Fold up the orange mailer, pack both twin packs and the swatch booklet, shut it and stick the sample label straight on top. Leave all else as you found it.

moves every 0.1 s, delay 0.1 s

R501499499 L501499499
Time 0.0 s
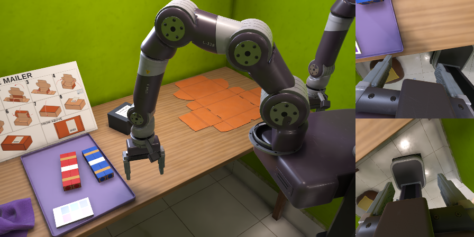C534 R620663485500600501597500525094e628538471 L475672423501600500597499525094e500549416

B503500505
B510499519
R501500501 B520498535
B529498549
B534499559
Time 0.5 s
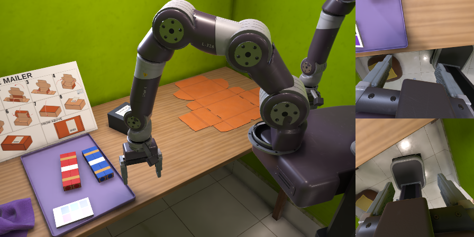C534 R613662490500600501595500533094e623538476 L473672418501600500595499533094e498549414

B535499563
B534498560
B529498551
B521499538
B512499521
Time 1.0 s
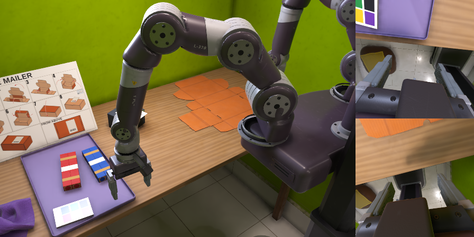C534 R587663507500600500585500552094e600538494 L466672406501600500585499552094e492549407

hold
hold
L502498500
hold
hold
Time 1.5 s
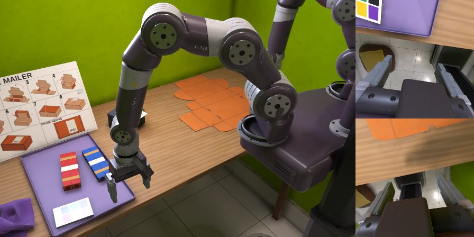C534 R585663507499600501584500554094e596538497 L466672404501600500584499554094e491549405

hold
hold
hold
R503501515502500501492 L509499524501500501492
R504504532503499501484 L516500548503500502484
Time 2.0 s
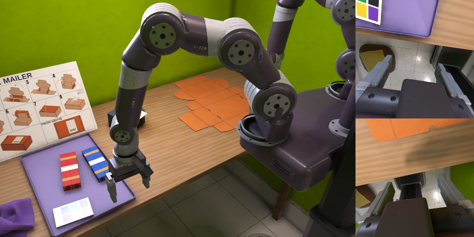C534 R585663508499600501584500554094e596538497 L467672406501600500584499554093e491549405

R505505539504499501500 L518500557503500503500
R504504539504500502492 L518500557504500503492
R504504537505500502500 L518501556504500503500
R504503536505499501493 L518500555504500503493
R504503537505499501500 L518499556505500502500
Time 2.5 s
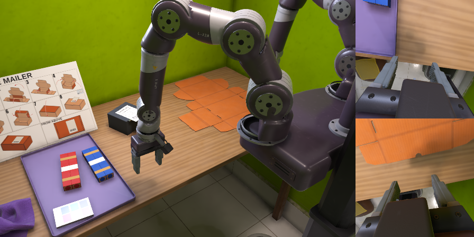C534 R588666529497600509584498555063e601542506 L478673436496600505584501554063e497548425

R504503538505499501492 L517499557505500502492
R504503538505499501500 L517500557505500502500
R504503539505500502492 L517499557505499503492
R504503539505500502500 L517499558505500503500
R504503538505499501492 L517499558505500502492
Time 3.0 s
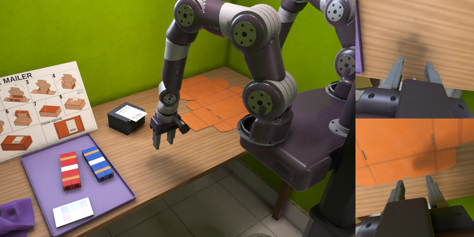C534 R591668549495599516583495555047e606547515 L489674466491599512583501555047e510550443

R503503538505499501500 L517499557505500502500
R503503538505499502492 L517499557505500502492
R504504537505500502500 L517499558504500502500
R504504536505500501492 L517500556504500503492
R504502531504499501500 L514500548504500502500
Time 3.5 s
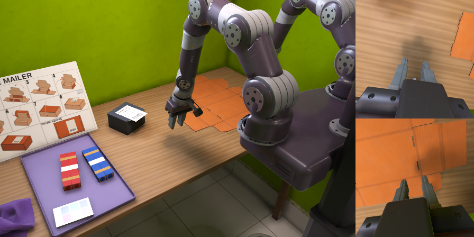C534 R594671570493597524583492556023e610554523 L501674497487597519583501556023e520552463

R503501524504499501500 L511498539504500501500
R502501521 L509498534503500502500
R502501519503500501493 L508499531502500502493
R502501518503500501500 L508500528502500501500
R502502516503500501500 L507499527
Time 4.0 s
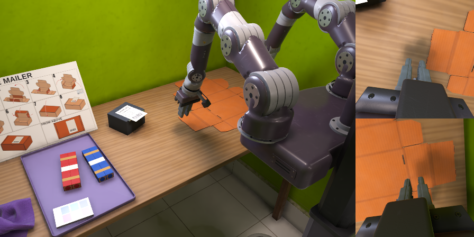C534 R596672583492595529582490556016e613559528 L508674516483596524583500556016e527554476

R502502515e503512503 L508500526501500501500e511512505
R502500518503500501493 L509499530501500501493e513514505
R503502524504499501500 L513500539502500501500
R502500533504499501492 L518497553503500501492
R504504536504500501500 L519500556503500502500
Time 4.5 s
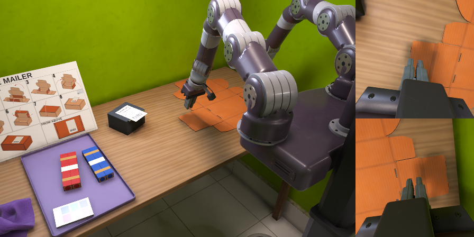C534 R598674595490593534582488556000e615566531 L514675535481594528583501556000e534561481

R504505533504500501500 L516501550504500502500
R502502519 L509500529
R500499504502500500500
L499498498
hold
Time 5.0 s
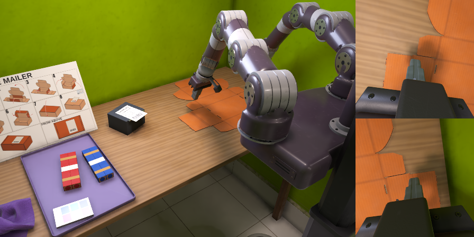C534 R600675606490592538582486556000e617575535 L521675552479593530583500556000e541571486

hold
hold
L500499500
L498498501501500501500
L496497503503500502500
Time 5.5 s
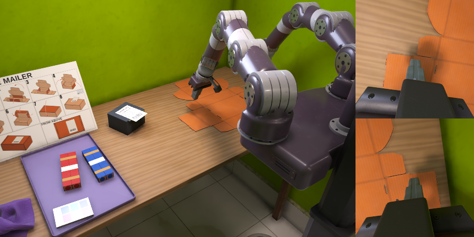C534 R600676606490592538582486556000e617575535 L521675552479593531583500556000e541571486

L494496506505499503500
L493495510506499503500
L492494515508500503500
L492493517509501503500
L494491519511501503500
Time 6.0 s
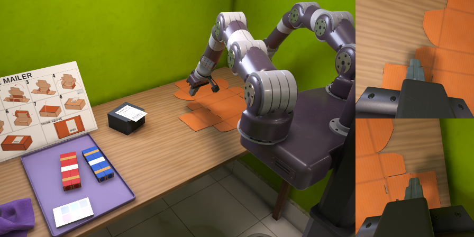C534 R600675606490592538582486556000e617575535 L518673558475588541582497557000e541573486

L497490522512502502500
L502491522512503500500
L505491522511504498500
L510493520510506496500
L513496517508507494500
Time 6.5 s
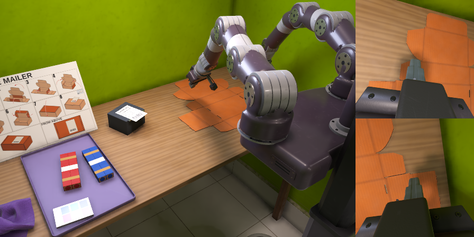C534 R600675606490592538582486556000e617575535 L519669571479578559585485550000e541576486

L516500511506507493500
L517502506503507493500
L517506500499506492500
L514510494495505492500
L510514489491504494500
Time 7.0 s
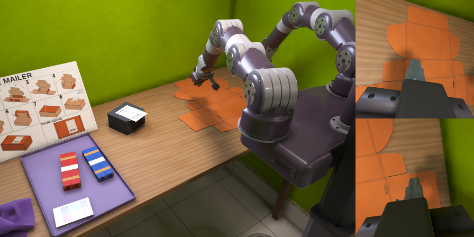C534 R600675607490592538582486556000e617575535 L528670575496577564587471539000e540579487

L505517484488502496500
L498516480487500499500
L492513480489498501500
L489512480490496503500
L485510481490495504500
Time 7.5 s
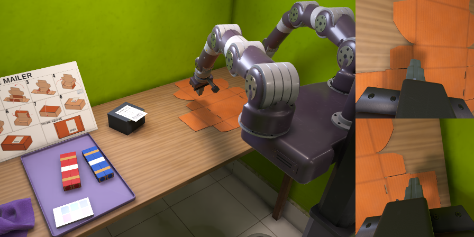C534 R600676606490592538582486556000e617574535 L527680566498589546587479544000e539582487

L483507483491495505500
L482504485493495507500
L483503488494495507500
L486501491496495506500
L489500493498496505500
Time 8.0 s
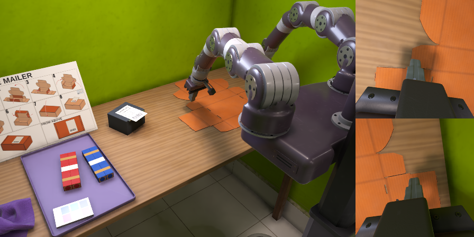C534 R600675606490592538582486556000e617574535 L517683559484593533584495554000e538585487

L492499495498498503500
L496499496499499502500
hold
hold
hold
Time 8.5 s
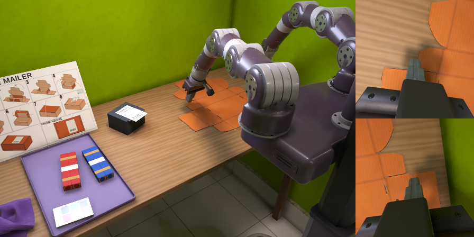C534 R600675606490592538582486556000e617574535 L515683558478593531582500557000e538586487

hold
L500498498
L500497497
hold
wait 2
R490516511503499501500 L498512497
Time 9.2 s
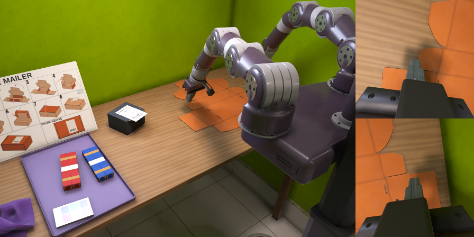C534 R600675606490592538582486556000e617574535 L515683558478593531582500557000e538585487

R481534522505498503500 L497525497500500499500
R484540518505498503500 L497527499501500500500
R490535510505499503500 L498522500
R495523504e500536496 L500516499502500501500
R498513499 L500510497
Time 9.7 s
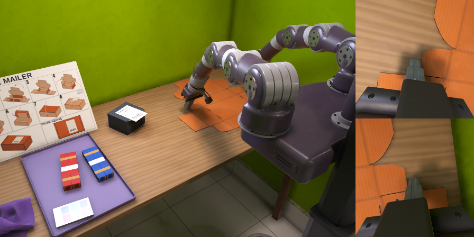C534 R594691615486589543581485557000e616598535 L513694558479593531582500557000e538598485

R500498498500500500500 L500499498500500500510
L500503498500500500505
hold
hold
hold
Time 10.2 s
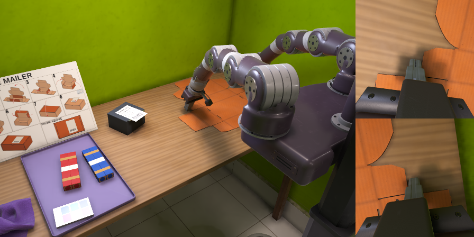C534 R594693615485589544581486557000e616601535 L513695558478592532582500557000e538599485

R500500496501500500500 L501500497
R500500494502500500500 L502501495
R499501492 L503501494
R500501491 L504502493
hold
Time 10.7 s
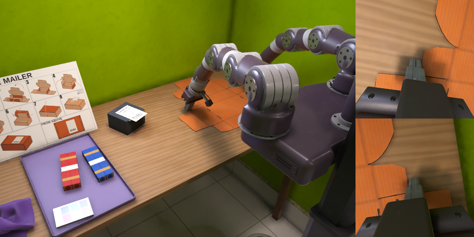C534 R594693614485587546581484556000e616598535 L514695557478592533582500557000e538598486

hold
hold
R499501491 L500501493
R497501486498500499500 L499501488499500499500
R494501480496501499500 L495501482498500498500
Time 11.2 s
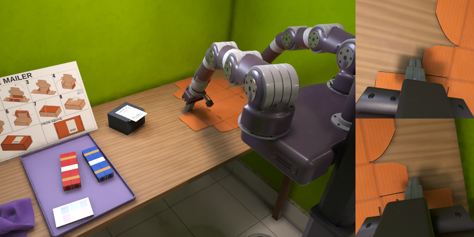C534 R594693612485587546581484556000e615596535 L514695556478592533582500557000e538596486

R492501475495501499500 L491501476497500498500
R489501468494501499500 L488502468495501498500
R486502461492501498500 L484502462495501497500
R484502457491502498500 L482502457495501496500
R483502454490502498500 L480502456494500497500
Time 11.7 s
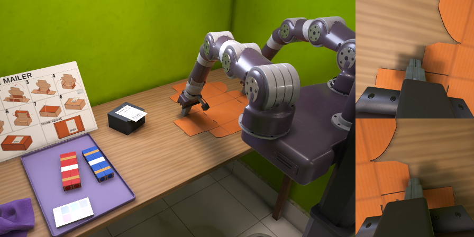C534 R589693599488591539582487556000e610588533 L509696544482594529583499556000e532587485

R483502453490501498500 L481502456493500497500
R484502454491501498500 L481502456493501496500
R484501455491502499500 L482502456494501496500
R484501456491501499500 L482502458495501497500
R485501461492501498500 L483503462496501497500
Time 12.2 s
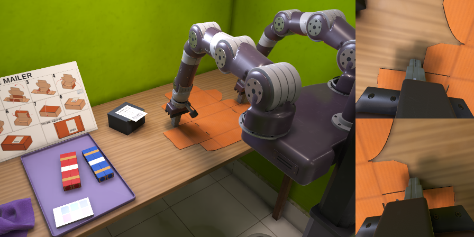C534 R578694576491597523584495555000e600580528 L498696522488598518584500555000e520579480

R487501467494501498500 L485502468496501497500
R502500507501500501500 L499499500500500500500
hold
hold
hold
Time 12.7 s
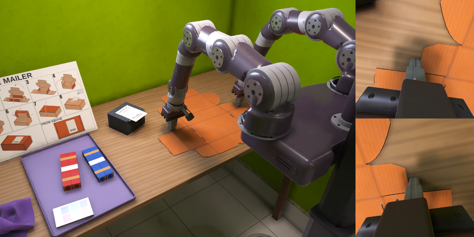C534 R576694570491598519584497555000e598579527 L495696517490598516584499555000e517578478

hold
R499500495500501500500 L497500495
R497500489499501500500 L495500489499501500500
R495500483497500499500 L494500484498501500500
R493501481496500499500 L492500481498500499500
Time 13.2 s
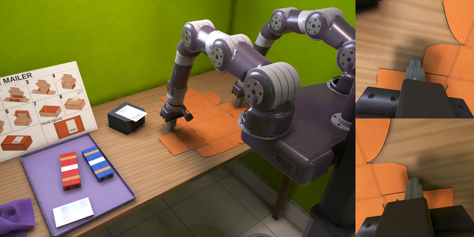C534 R575694568491598519584497554000e597578526 L494696515490598516584500554000e516577477

R492501481496500499500 L491500481498500499500
R493500482496500500500 L493500483498500499500
R496500490 L495501488
R498500496499500500500
R500500499 L500500498
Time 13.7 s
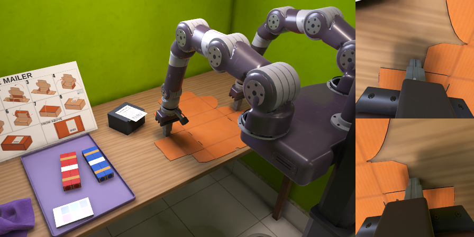C534 R571695560492599513584499554000e594577524 L490696507492599513584500554000e511576474

hold
hold
hold
R500499499e501501500 L500499499e500502500
Re501502499 Le501502499
R500499500e501502499 Le502502498
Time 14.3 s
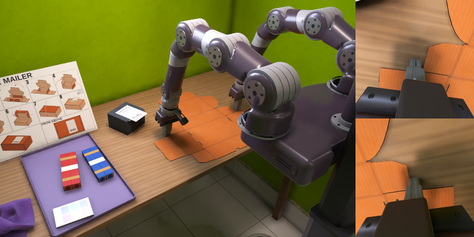C534 R571695560493599512584499554000e594577524 L490696507492599513584500554000e511576474

Re501503499 Le502504498
R500500500e502504499 L500500500e501504499
Re502504499 Le501503500
Re501503500 Le500503500
Re500502500 Le500503500
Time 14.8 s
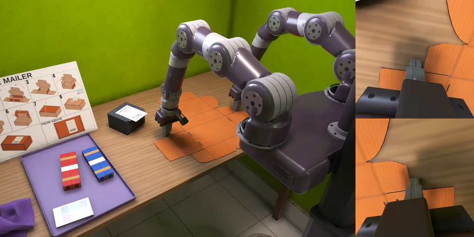C534 R571695560493599512584500554000e594578523 L490696507492599512584500554000e512576473

hold
hold
hold
R500496501 L500498502500500500500
R497492502 L499497505499500499500
R483488498499500501500 L498496505
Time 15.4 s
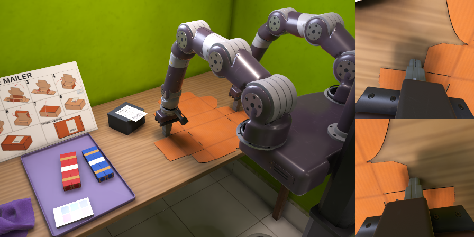C534 R571694560493599512584500554000e595578523 L490696507492599512584500554000e512577473

R467486492498500503500 L498495504
R459489483497500505500 L498497504
R459495475496500506500 L498499505
R462500472495500506500 L499499505
R467504475496500506500 L499499505
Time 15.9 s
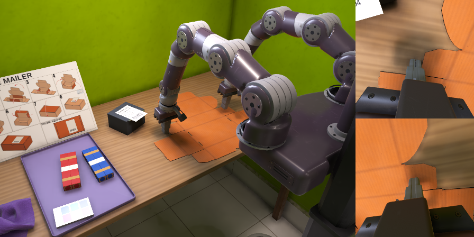C534 R554689555487599508584507554000e587576518 L489695510493599511584500554000e512577474

R480508485498500504500 L500502502
R494511495499500502500 L500504501
R500511499 L501505500
R501508500 L501505499
R501505500 L501504499
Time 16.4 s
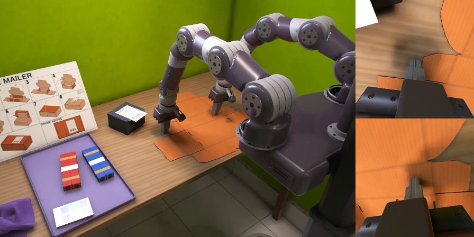C534 R544694548481598504583514553000e583582515 L488696512493599511584500554000e512579474

hold
hold
R501506500 L503503500
R501507500 L506502502
R501508500 L508502503
